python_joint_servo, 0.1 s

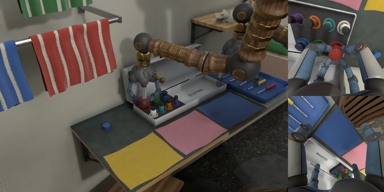R joints -20 -9 -8 124 -1 -115 -63, 402 -65 950, 0 0 -100, 0 100 0, 195, tips 0 -110 179, 109 0 179, 0 109 179, -109 0 179. L joints -45 20 65 89 -16 -94 -56, 639 285 860, 7 0 -100, -82 58 -6, 43, tips 0 32 178, 32 1 178, 1 -31 178, -31 0 178. Torso joints 567. Base. Camera -261 929 1541, 70 -50 -52, -60 -80 -5
right.servo_j([-0.351, -0.154, -0.137, 2.162, -0.024, -2.009, -1.094])
right.gripper.move(0.195)
right.move_thumb(0.000, -0.110, 0.179)
right.move_index(0.109, 0.000, 0.179)
right.move_middle(0.000, 0.109, 0.179)
right.move_ring(-0.109, 0.000, 0.179)
left.servo_j([-0.787, 0.343, 1.135, 1.558, -0.284, -1.635, -0.978])
left.gripper.move(0.043)
left.move_thumb(0.000, 0.032, 0.178)
left.move_index(0.032, 0.001, 0.178)
left.move_middle(0.001, -0.031, 0.178)
left.move_ring(-0.031, 0.000, 0.178)
torso.move(0.567)
base.move(0.000, 0.000, 0.000)

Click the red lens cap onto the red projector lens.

right.servo_j([-0.352, -0.155, -0.137, 2.163, -0.024, -2.008, -1.094])
left.servo_j([-0.791, 0.340, 1.135, 1.569, -0.280, -1.639, -0.976])
left.gripper.move(0.028)
left.move_thumb(0.000, 0.014, 0.169)
left.move_index(0.005, 0.000, 0.163)
left.move_middle(0.000, -0.005, 0.163)
left.move_ring(-0.004, 0.000, 0.163)
